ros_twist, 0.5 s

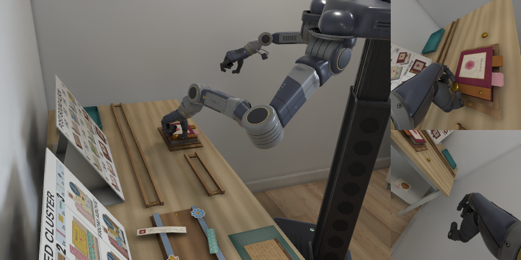R 436 -395 141, 33 -17 -93, 83 53 20, 20, tips 16 23 106, 17 72 107, 6 44 74, -10 40 66, -21 39 59. L 548 146 34, -1 -1 -100, -94 34 0, 15, tips 18 -25 107, 17 -68 108, 7 -43 69, -10 -40 60, -21 -39 55. Base. Camera 235 1258 639, 19 -88 -44, -97 -23 4

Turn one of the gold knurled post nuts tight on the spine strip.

right_twist: {linear: {x: 0.000, y: -0.001, z: 0.000}, angular: {x: 0.00, y: 0.00, z: 0.00}}
right_gripper: {position: 0.019}
right_thumb: {thumb_x: 0.000, thumb_y: 0.000, thumb_z: 0.000}
right_index: {index_x: 0.000, index_y: 0.000, index_z: 0.000}
right_middle: {middle_x: 0.000, middle_y: 0.000, middle_z: 0.000}
right_ring: {ring_x: 0.000, ring_y: 0.000, ring_z: 0.000}
right_little: {little_x: 0.000, little_y: 0.000, little_z: 0.000}
left_twist: {linear: {x: -0.001, y: 0.001, z: 0.000}, angular: {x: 0.01, y: 0.01, z: 1.83}}
left_gripper: {position: 0.015}
left_thumb: {thumb_x: 0.000, thumb_y: 0.000, thumb_z: 0.000}
left_index: {index_x: 0.000, index_y: -0.001, index_z: -0.002}
left_middle: {middle_x: -0.001, middle_y: -0.001, middle_z: 0.005}
left_ring: {ring_x: 0.000, ring_y: 0.000, ring_z: 0.005}
left_little: {little_x: -0.001, little_y: -0.001, little_z: 0.006}
cmd_vel: {linear: {x: 0.000, y: 0.000}, angular: {z: 0.000}}
